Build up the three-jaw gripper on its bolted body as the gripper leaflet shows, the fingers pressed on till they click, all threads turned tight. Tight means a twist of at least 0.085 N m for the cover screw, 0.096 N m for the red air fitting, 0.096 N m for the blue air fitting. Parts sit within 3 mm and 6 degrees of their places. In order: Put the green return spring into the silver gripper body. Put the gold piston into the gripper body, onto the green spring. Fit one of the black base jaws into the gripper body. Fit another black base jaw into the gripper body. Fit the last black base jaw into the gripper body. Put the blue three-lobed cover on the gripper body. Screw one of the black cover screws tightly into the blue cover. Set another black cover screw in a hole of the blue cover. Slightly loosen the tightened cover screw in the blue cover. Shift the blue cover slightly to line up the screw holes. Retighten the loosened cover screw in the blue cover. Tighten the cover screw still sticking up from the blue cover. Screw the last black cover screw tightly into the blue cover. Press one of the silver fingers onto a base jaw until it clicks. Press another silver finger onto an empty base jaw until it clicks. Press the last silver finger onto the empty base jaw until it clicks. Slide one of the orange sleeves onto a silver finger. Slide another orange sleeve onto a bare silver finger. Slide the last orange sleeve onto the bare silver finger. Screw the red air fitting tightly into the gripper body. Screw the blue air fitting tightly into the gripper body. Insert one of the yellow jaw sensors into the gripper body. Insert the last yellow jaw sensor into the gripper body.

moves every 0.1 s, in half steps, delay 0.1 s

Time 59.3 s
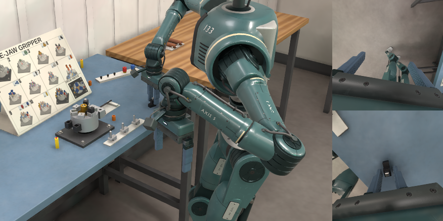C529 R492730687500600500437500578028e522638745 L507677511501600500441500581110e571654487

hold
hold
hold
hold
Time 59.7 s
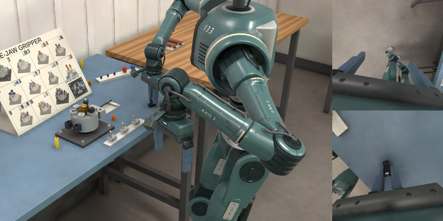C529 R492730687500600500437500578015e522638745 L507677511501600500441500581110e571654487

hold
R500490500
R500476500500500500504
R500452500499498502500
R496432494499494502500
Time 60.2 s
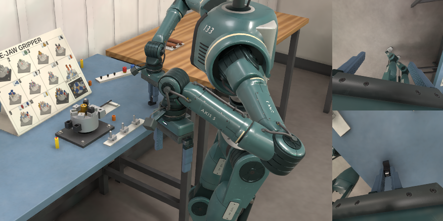C529 R492724687500600500436500577015e525636747 L507677511501600500441500581110e571654487

R481416481500476500500
R461408467501454498500e468468489 Le498500499
R446406454501436498500e441460475
R437412444500426500500
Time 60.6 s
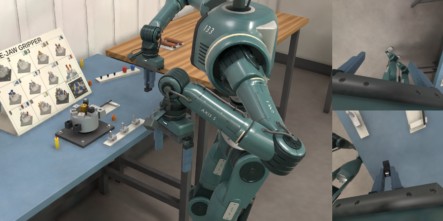C529 R486708682500600500420500559015e523632746 L507677511501600500441500581110e571654487

R432426440500416500500
R425442436500410500500
R424464433500408500500e420476438
R424480433499406502500e427478435
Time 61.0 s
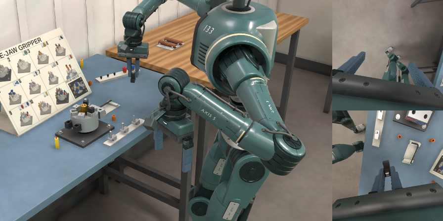C529 R470693669501600500400501499015e506624737 L507677511501600500441500581110e571654487

R425492436499406502500
R425498436499406502500
R423500435500408500500
R423500435499408502500
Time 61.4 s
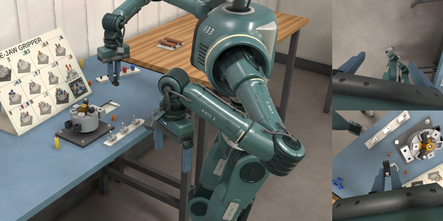C529 R454691654500600500424500435015e491622722 L507677511501600500441500581110e571655487

R423500435499406502500
R425502436501406503500
R423506435501406503500
R424512438499410502500e468516410
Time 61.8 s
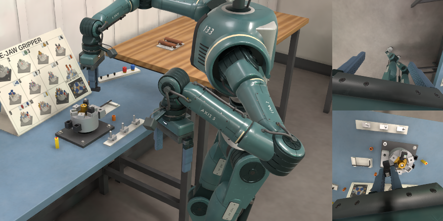C529 R437692640500600500485500401015e480625704 L507677511501600500441500581110e571655487

R432518445499420502500
R445524456499432502500
R467526474499458502500
R484522490501482503500
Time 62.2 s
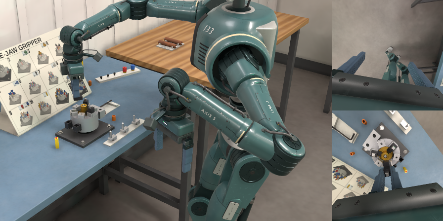C529 R424696628500600499541499409015e474630684 L507677510501600500441500581110e571654487

R496514501
hold
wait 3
R500502500
R498504499
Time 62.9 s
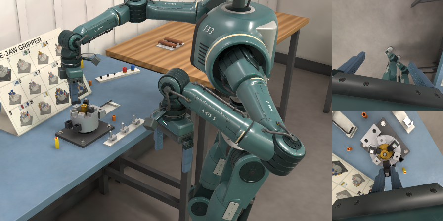C529 R423698628499600500543500410015e474631683 L507677511501600500441500581110e571654487

R498508499
R498510499500498500500
R498510499
R498510499
